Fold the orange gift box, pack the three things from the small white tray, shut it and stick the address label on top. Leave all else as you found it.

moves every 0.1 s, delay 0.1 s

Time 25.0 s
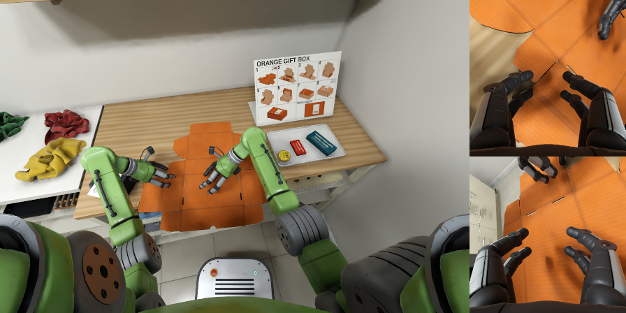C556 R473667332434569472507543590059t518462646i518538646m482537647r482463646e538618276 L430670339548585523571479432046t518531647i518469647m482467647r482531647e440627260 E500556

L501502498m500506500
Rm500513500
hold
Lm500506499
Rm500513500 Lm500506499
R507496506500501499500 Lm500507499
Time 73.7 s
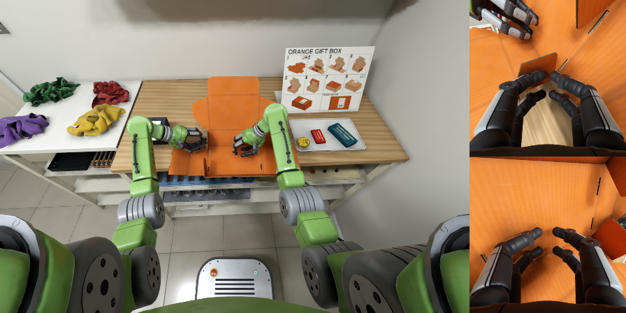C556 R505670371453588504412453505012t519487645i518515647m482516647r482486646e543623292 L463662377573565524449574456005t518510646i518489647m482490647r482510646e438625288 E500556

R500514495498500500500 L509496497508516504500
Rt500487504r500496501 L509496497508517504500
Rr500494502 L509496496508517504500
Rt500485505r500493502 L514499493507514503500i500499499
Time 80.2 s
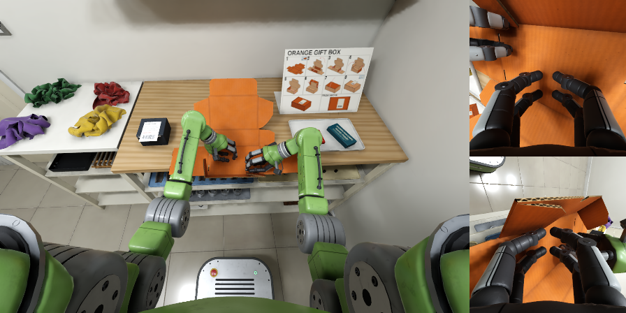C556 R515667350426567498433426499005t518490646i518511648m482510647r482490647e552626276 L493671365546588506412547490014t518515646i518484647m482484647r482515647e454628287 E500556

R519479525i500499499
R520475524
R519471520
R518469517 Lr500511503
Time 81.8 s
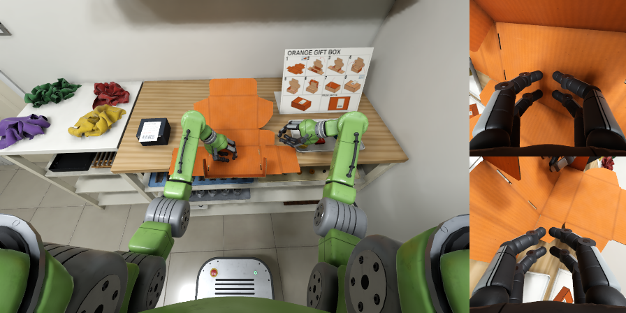C556 R553652380442567546467429562003t519490647i518510646m482510647r482490647e562619281 L493671365546588506412547490014t518514646i518484647m482484647r482516647e454628286 E500556

R510518530496519501500
R501528534497514501500
R496535537498511500500
R495536537499510500500
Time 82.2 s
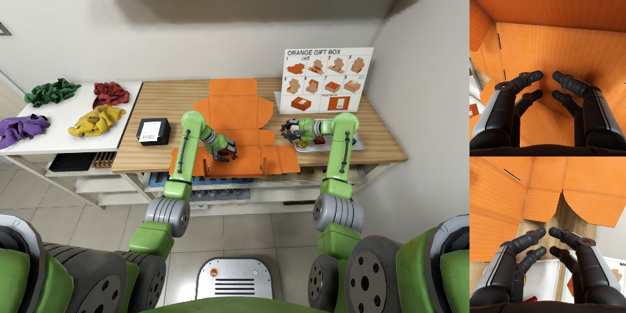C556 R556661392450568553482432571003t519490647i518510646m482510647r482490647e562620288 L493671365546588506412547490014t518514646i518484647m482484647r482516647e454628286 E500556

R491526526500502500500
R486513511501491500500
R483503502501483501500
R482501499501481501500 Lr500512503
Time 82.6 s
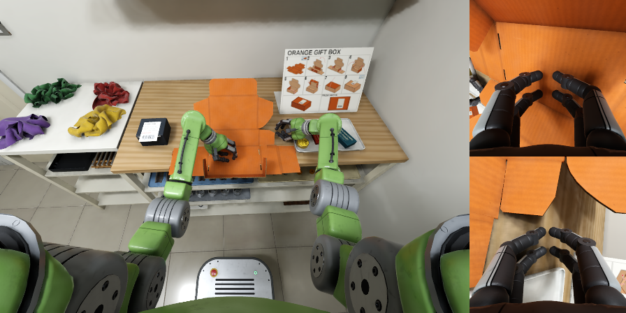C556 R552670401448568551480432571003t519490647i518510646m482510647r482490647e563617297 L493671365546589506412547490014t519515646i518484647m482484647r482516647e454628286 E500556

R482501499501481501500
R482501499501481501500
R488501495501486501500
R494500490
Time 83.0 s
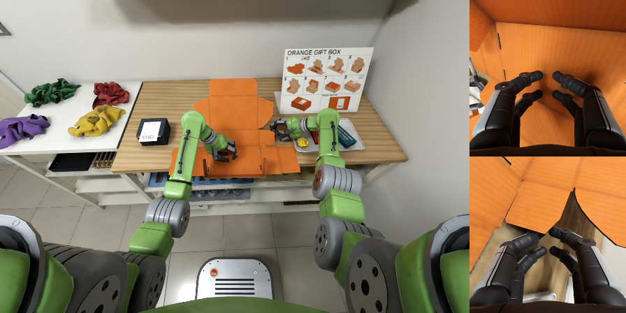C556 R545670400435566536463430562003t519490647i518510646m482510647r482491646e565612305 L493671365546588506412547490015t519515646i518484647m482484647r482516647e454628286 E500556

R500496483500497500500
R502490477500495500500
R499489476499496503500t500500499 Lt499515504
R493494477497500507500
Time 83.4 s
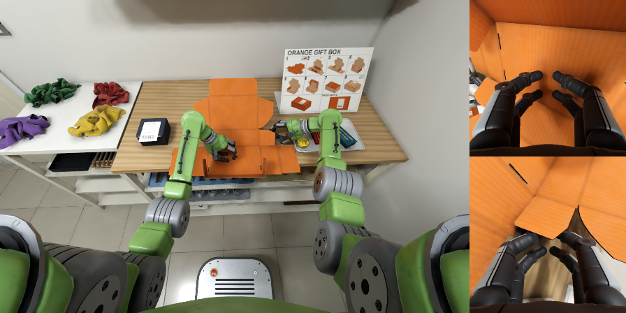C556 R545667392432566532460430559004t519490647i518510647m482510647r482490646e565615298 L493671365546588506412547490015t519515646i518484647m482484647r482516647e454628286 E500556

R486499477495505511500
R482502478494507513500
R485503484495506510500t499499500
hold
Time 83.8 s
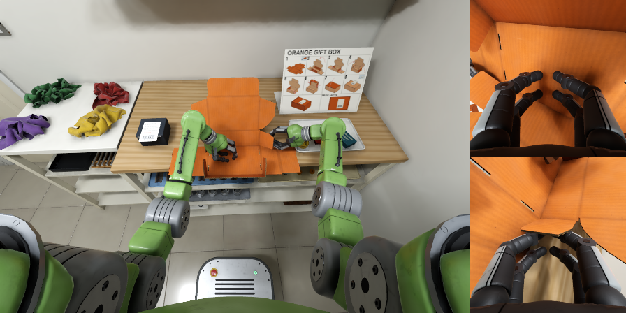C556 R540666383425557533475429566003t519491646i518510647m482510647r482490647e562620289 L493671365546588506412547490015t518515646i518484647m482484647r482516647e454628286 E500556

hold
hold
R498500500t501500500 Lt499514504
R497500499501498500500
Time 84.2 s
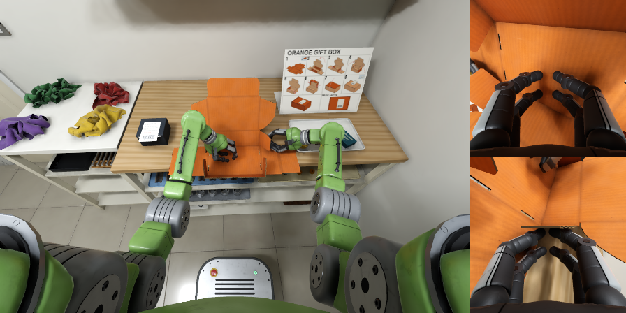C556 R539667383424556534477429567004t518490646i518510646m482510647r482490647e562620289 L493671365546588506412547490015t518515646i518484647m482484647r482516647e454628286 E500556

R494498498504493497500
R492497497507488494500
R491495496508485493500
R491495496508484493500 Lr500511503
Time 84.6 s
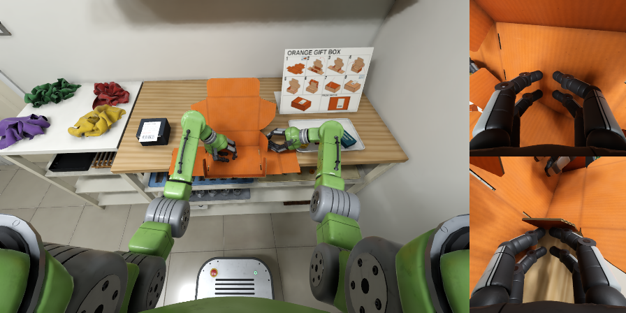C556 R537666381424558529466426558004t519490646i518510646m482510647r482490647e562619291 L493671365546589506412547490015t518515646i518484647m482484647r482516647e454628286 E500556

R490495496509484494500 Lt499514503
R490495496509484494500i500501501
R490495496508485494500
R491495496508485494500
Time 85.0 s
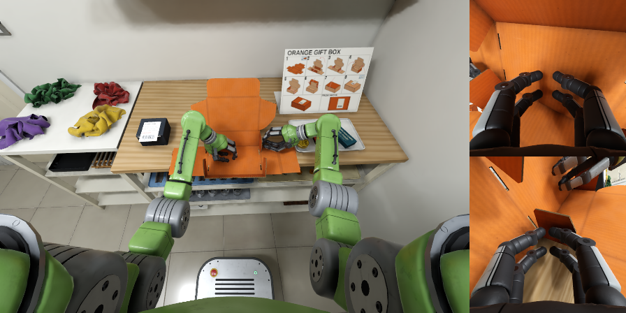C556 R533664379424562518447424538003t519490646i518509646m482510647r482490647e561617294 L493671365546588506412547490015t518515645i518484647m482484647r482516646e454628286 E500556

R491495496509484495500
R489496495509484495500 Lt500513504
R484499493507487496500i500502501
R479503491505491497500
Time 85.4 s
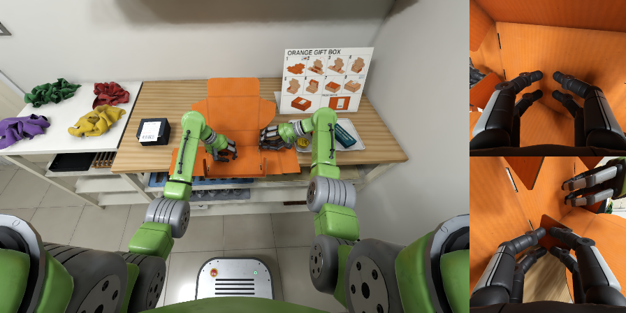C556 R530662377425566510436425516004t519490646i518510647m482509646r482490647e559616296 L493671365546588507412547490015t518515645i518484647m482484647r482516646e454628286 E500556

R473507490504495499500i500501500
R469509494i500500499m500503501 Lt500513505
R469511504501502500500i500499499
R473510512500504500500m500503501 Lt500512505
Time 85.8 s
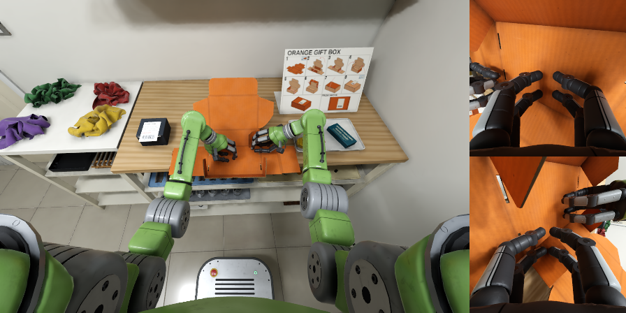C556 R518665374426567509434426508005t519490646i518510647m482509646r482490646e554620293 L493671365546588507412547490015t518515646i518484647m482484647r482516647e454628286 E500556

R484506510500504500500m500501500
R494502502500501498500t500496500i500504500m500504500r500495500
R498499493499497493500m500504500r500494500
R497496487499494488500i500504500r500493500
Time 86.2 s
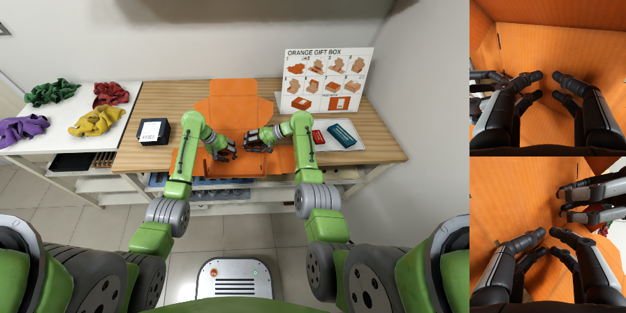C556 R513667377428568510432427510007t519488646i518511646m482512647r482489646e551620293 L493671365546588506412547490014t519514646i518484647m482484647r482516647e454628286 E500556

R496494485499493485500r500494500
R497490484498494487500t500497500i500504500m500504500r500493500 Lt500514504
R502473487499497495500t500491500i500509500m500509500r500489500 Lr500512503
R507456490500500504500t500487500i500513500m500513500r500484500
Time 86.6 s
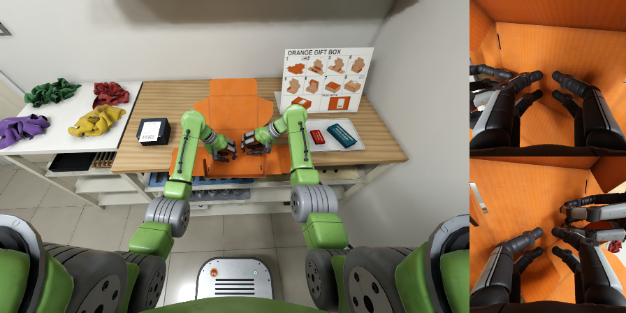C556 R512664370441580504420440505015t519484646i518515647m482516647r482481646e549617290 L493671365546588506412547490014t519514646i518484647m482484647r482516647e454628286 E500556

R512449490500502509500
R518454488500503510500r500495500 Lt499514504
R532471484500504513500r500501500
R545487479501504515500r500504500
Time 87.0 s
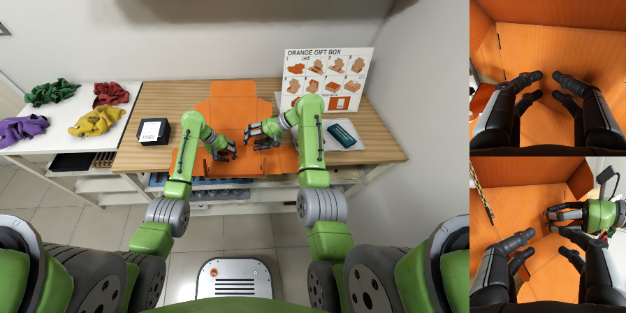C556 R518644366432573508428431507038t519473646i518527647m482527647r482469646e554614285 L493671365546588506412547490014t518514646i518484647m482484647r482516647e454628286 E500556

R551495477501504516500
R551497477502505516500
R551501477502505515500
R550507477502505514500 Lt500514503
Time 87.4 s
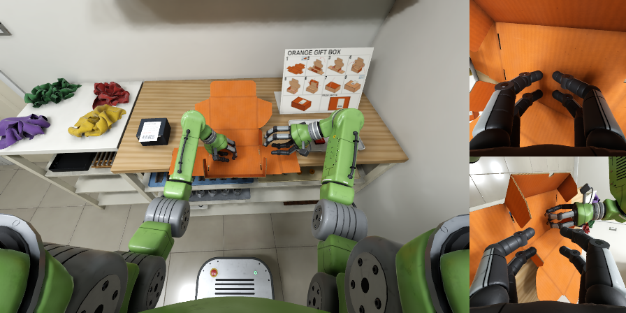C556 R539642356418556515445417510039t519472646i518528647m482528647r482472646e561615275 L493671365546588506412547490014t518514646i518484647m482484647r482516647e454628286 E500556

R549515478502506512500
R548521478502507509500
R546524478502507508500
R546524479502506508500
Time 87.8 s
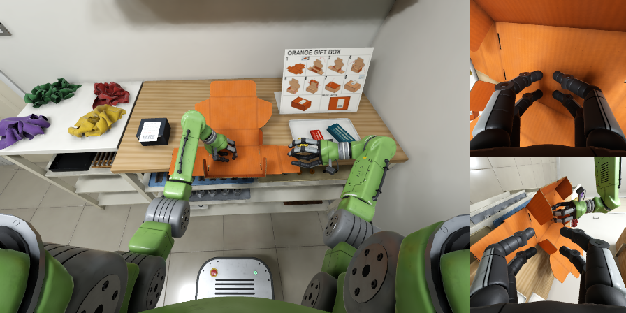C556 R562649346412540526461408511039t519472646i518528647m482528647r482472646e568618270 L493671366546588507412547490015t518515646i518484647m482484647r482517646e454628286 E500556

R546525479502506508500e523506497
R542522481502506507500e522506497
R525513488501504504500 Le499501498
hold
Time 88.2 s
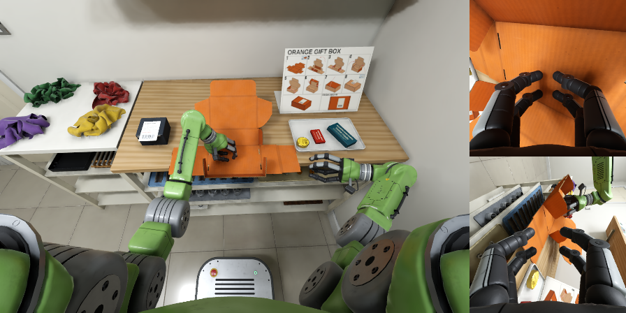C556 R578657339411530534472405511039t519472646i518528647m482528647r482472646e576618269 L493670365546589507412546490015t518515646i518484647m482484647r482517646e454627286 E500556

R500500500 Lt499513504r500510503
Lt500506502i500503499m500503499r500503501
Lt500497500i500510497m500510497r500492498
Lt500492497i500516493m500516493r500485494
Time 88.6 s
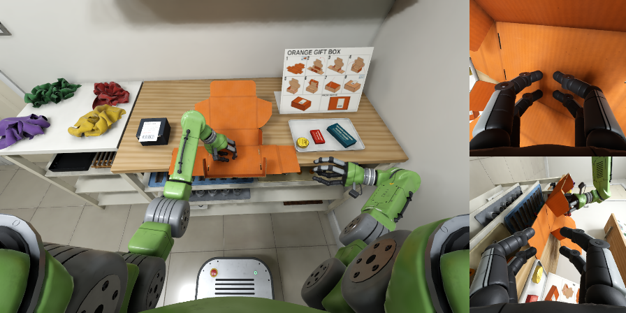C556 R578657339411531534471405512039t519472646i518528647m482528647r482472646e577619270 L493671365546589506412546490010t518513645i518487646m482487646r482514645e454627286 E500556

Lt500493498i500514494m500514494r500486495
Lt500498500i500505498m500505498r500493498
R501499499 Lt500503502i500499501m500499501r500500501
Lt500504502i500497501m500497501r500502501
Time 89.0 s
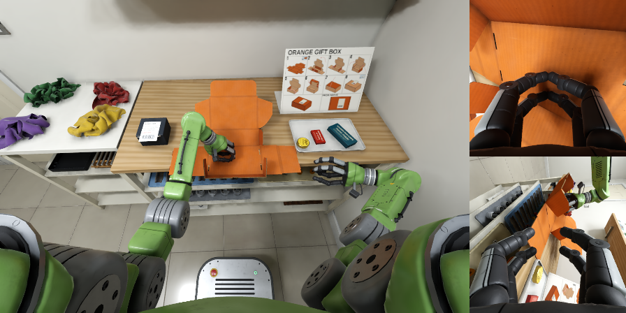C556 R578657338411531534471405512039t519472646i518528647m482528647r482472646e577619269 L493672365546589506412546490000t518507642i518494643m482494643r482507643e454628285 E500556

Lt500505503i500496502m500496502r500504502
R499500499 Lt500506503i500496502m500496502r500505502
Li500496501m500496501r500506502
R499513499500501500500 Lt500507503i500496501m500496501
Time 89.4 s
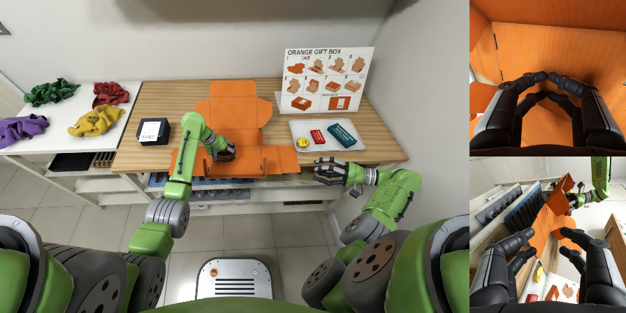C556 R579657338411531534471405512039t519472646i518528647m482528647r482472646e577619269 L493672365546589506412546490002t518508643i518490645m482490645r482508644e454628285 E500556

R499533499500503500500 Lr500506502
R499547500501503501500
R499551501501502501500
R497549502501502501500 Li500499500m500499500
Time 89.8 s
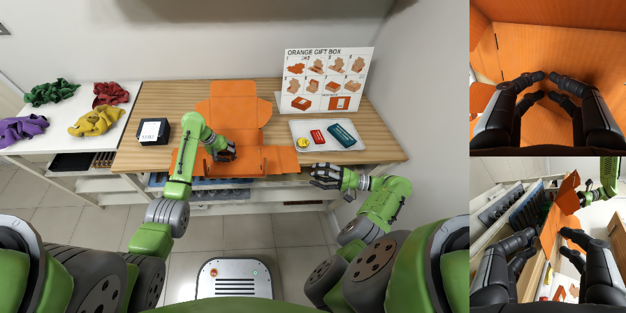C556 R578672339411529536473404512039t519472646i518528647m482528647r482472646e579626271 L493672365546589506412547490006t518509643i518487646m482487646r482509644e454628286 E500556

R494547503501501501500 Lr500506502
R483537509
R469521517500501499500
R468499516499501498500 Lt500506503
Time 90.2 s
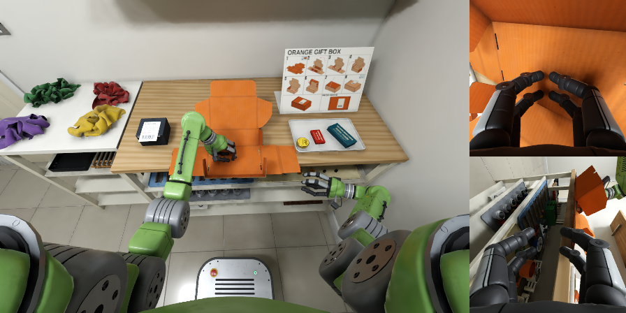C556 R573689342411526537476404511039t519472646i518528647m482528647r482472646e580631275 L493672365546589506412546490007t518509643i518486646m482486646r482509644e454628285 E500556

R479478508499500498500
R490465503500499498500
R494462501500498498500t500499500i500501500m500501500r500499500
R492462502499496497500t500497500i500504500m500504500r500497500
